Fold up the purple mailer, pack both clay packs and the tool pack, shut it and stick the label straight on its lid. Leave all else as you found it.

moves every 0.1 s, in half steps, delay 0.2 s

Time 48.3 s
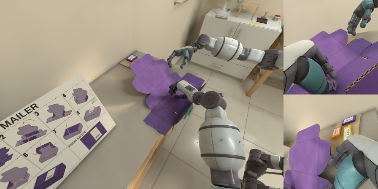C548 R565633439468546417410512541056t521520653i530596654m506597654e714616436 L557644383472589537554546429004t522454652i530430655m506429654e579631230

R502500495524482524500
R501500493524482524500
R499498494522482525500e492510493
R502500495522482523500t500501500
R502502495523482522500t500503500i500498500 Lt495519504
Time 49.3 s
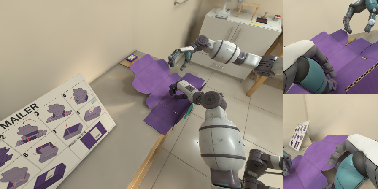C548 R567634437467566432409459504053t522521653i530594655m506596654e709624430 L557644383472589537554546429003t522453653i530430655m506429654e579631231

R502500495524482524500
R502502495522482525500
R502502495522482523500 Lt496519504
R502504495523482522500i500499500m500499500
R502500495524482524500e491498500 Lt496518503
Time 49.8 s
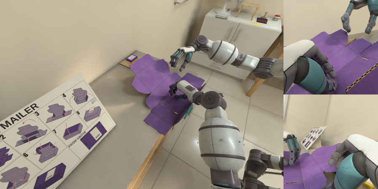C548 R568634436461572443424440476053t522521654i530595655m506595654e706626428 L557643383472589537554546429003t522453653i530430655m506429654e579631231

R502502495524482524500
R502502495523482522500
R502502495523482522500t500501499
R502502495523482522500
R503504497521484521500 Lt495519503
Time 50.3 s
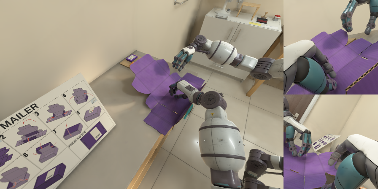C548 R568634434452574453445433450052t522521654i530594655m506594654e703627427 L557643383472589537554546429003t522453653i530430655m506429654e579631230

R502502499513490514500
hold
hold
Lt495520502
hold
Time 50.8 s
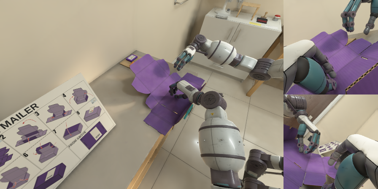C548 R569634434447573458459434437051t522522653i530594655m506594654e702627426 L557643383472589537554546429003t522453653i530430655m506429654e579631230

hold
R497502499
R496504500
hold
Lt496518504
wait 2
R501502497511492510500
R503502497521484521500
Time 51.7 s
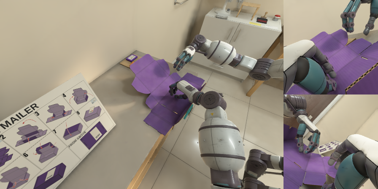C548 R569634434447573457459434437051t522522653i530594655m506594654e701627426 L557644383472589537554546429003t522453653i530430655m506429654e579631230

R502502495524482524500
R502504495523484520500
R501502497513490514500
R500502500504496505500
hold
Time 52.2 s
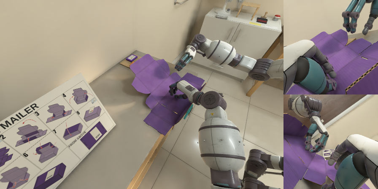C548 R569634433439570463478440423051t522522653i530594655m506594654e700627425 L557644383472589537554546429003t522453653i530430655m506429654e579631230

hold
R497500503489508490500t500499500i500501500m500501500
R498500505480516481500e512498503
R498500505477518478500 Lt495518503
R498500505477518478500
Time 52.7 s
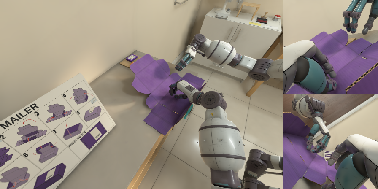C548 R569634433440570462477439424051t522522653i530594655m506594654e700628425 L557644383472589537554546429003t522453653i530430655m506429654e579631230

R498502505477520478500
R497500508477520478500t500498500i500502500m500502500
R499500507477520480500
R498500505477518480500i500501500
R498502505477518478500
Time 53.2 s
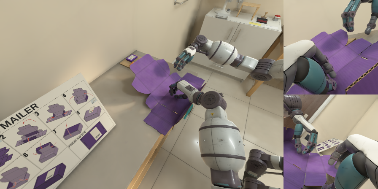C548 R569634434448573457453433442053t522522653i530595655m506595654e704628426 L557644383472589537554546429003t521453653i530430655m506429654e580631230

R496500506477520478500e521496508
R498500505477520480500
R499500507479520479500t500498500i500502500m500501500
R499502507477518478500
R499502507477518478500
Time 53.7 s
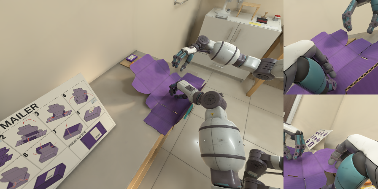C548 R570634436455573449429436470056t521520653i530596654m506597654e709627427 L557644383473589537554546429003t521453653i530430655m506429654e580631230

R499502507477520480500
R498502505477520480500
R500502504478518477500 Lt496518503
R498500505478518477500t500498500i500501500m500502500
R499500507477520480500i500502500
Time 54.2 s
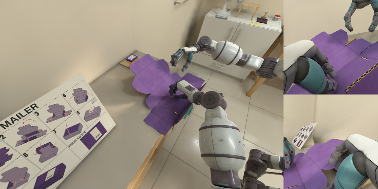C548 R570634437461570440414449497059t521518653i530598654m506598654e714626429 L557644383472589537554546429003t521453653i530430655m506429654e580631230

R499502507477520480500e522486514 Lt496518502
R499502507478520477500i500501500
R499500507477520478500
R501504506477518478500
R501502506477518480500t500498500i500501500m500502500
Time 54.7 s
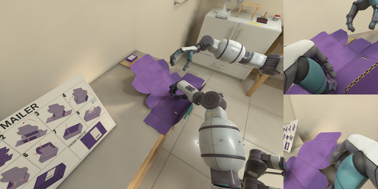C548 R570633438464564432407470521063t521517653i530600654m506599654e718622433 L557644383472589537554546429003t522453652i530430655m506429654e579631230

R500502504479520479500i500502500 Lt496517504
R501502506478520477500
R499502507477518478500
R499502507477518478500
R501502506478520477500
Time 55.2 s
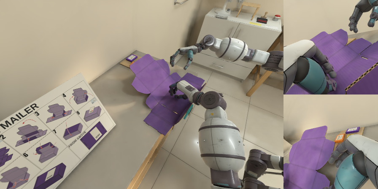C548 R571633439464556426409497542066t521515653i530601654m505601654e722618436 L557644383472589537554546429003t522453652i530430655m506429654e580631230

R501500506479520479500t500498500i500501500m500501500e509476516
R495502504477520480500i500502500m500502500
R492502506476520480500
R486504504475520483500 Lt496517503
R482500504474520486500
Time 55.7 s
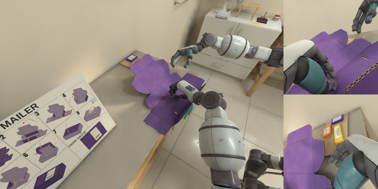C548 R570633441461547421420525555068t521514653i530602654m505602654e723613439 L557644383472589537554546429003t522453653i530430655m506429654e580631230

R480500505474520486500
R480500505474522486500t500499500i500501500m500501500
R482502504474522486500t500498500m500502500
R481502502474520486500i500501500
R481502502474520487500
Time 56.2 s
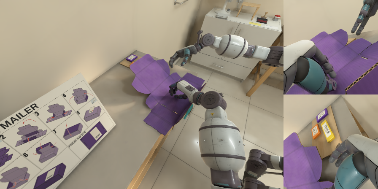C548 R566632442451533419437551559070t521513653i530603654m505603654e721612440 L557644383472589537554546429003t522453653i530430655m506429654e580631230

R477500497474520487500
R461498472473516488500
R442498445473508490500t500499500i500501500e452510491
R432500428474504492500e439514486
R434500429478504495500e443516482 Lt496517504
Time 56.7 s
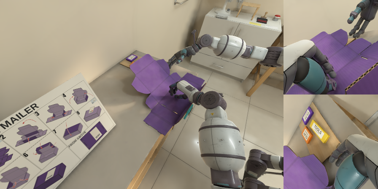C548 R560631441441520422453570554073t521511653i530604654m505605654e716613439 L557644383472589537554546429003t522453653i530430655m506429654e580631230

R468492444497500503500
R508484464519496513500
R529478476528496518500
R529478476528496518500
R526482475528496518500
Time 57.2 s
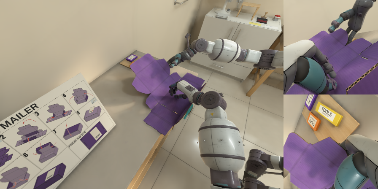C548 R549629424439512422454575547074t521511653i530605654m505605654e708616436 L557643383473589537554546429003t522453654i530430655m506429654e579631230

R527486472529496520500 Lt496517502
R532490468527496521500i499499500 Lt496518502
R536498464525496521500t500501500m500499500
R538504463525498521500i499498500
R536506464523496522500t500502500i500499500
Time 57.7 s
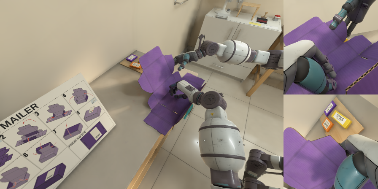C548 R557624417439523424441550563074t521511653i530605654m505605654e720616437 L557644383473589537554546429003t521453653i530430655m506429654e579631230

R534512469521494526500t501504500i500498500e552508489
R532518474519492527500t501507500i501496500m500498500e549502493
R533522476517492527500t501511500i500493500m500496500e547496496
R530522480514492526500t500511500i500493500e540490501
R518516487509494516500t499496500i500501500
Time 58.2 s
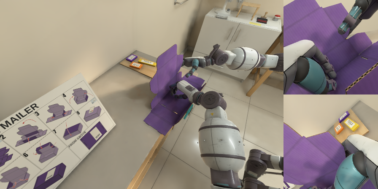C548 R567625408436525427430521568069t522515653i530603654m506605654e734619434 L557644383473589537554546429003t521453653i530430655m506429654e579631230

Lt496518503
Rm500498500
R495504504497500497500i500501500
R477498522488498488500m500497500
R456494542481496478500t501501500i500499500m500499500
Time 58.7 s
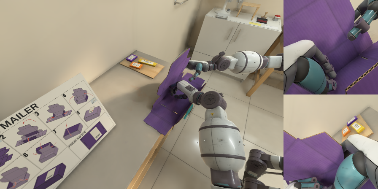C548 R571628405436523427426506567066t521516653i530602654m506603654e740617435 L557644383472589537554546429003t522453653i530430655m506429654e579631230

R447500557478500475500t501505500i500498500m500499500
R454512563478504477500t501508500i500495500m500499500
R479520569487504482500t501511500i500493500m500497500
R503522573499502489500t500506500i500495500m500498500
R517518567509496496500t499496500i500501500m500497500
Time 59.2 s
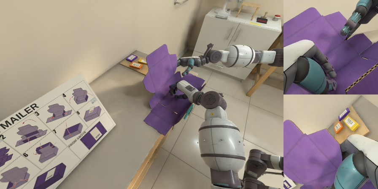C548 R562628416440521423428529563062t522519653i530601655m506602654e728613439 L557644383472589537554546429003t522453653i530430655m506429654e579631230

R522514558516488497500t499494500i500501500m500497500 Lt496517503
R525508550521482497500e502484510
R524504544524478500500t500499500i500498500e499484512
R525504539526474499500t500502500i500499500
R523504536527474501500t500506500i500497500m500499500
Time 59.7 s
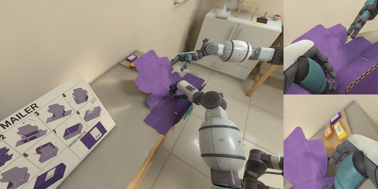C548 R566633432447530421425528560058t521519653i530598655m506598654e728610441 L557644383472589537554546429003t521453653i530430655m506429654e579631230

R514498522527478510500t500501500i500499500
R506502504525480517500i500499500m500499500
R502502495526482519500m500499500
R500500496527482521500
R499500494526482523500
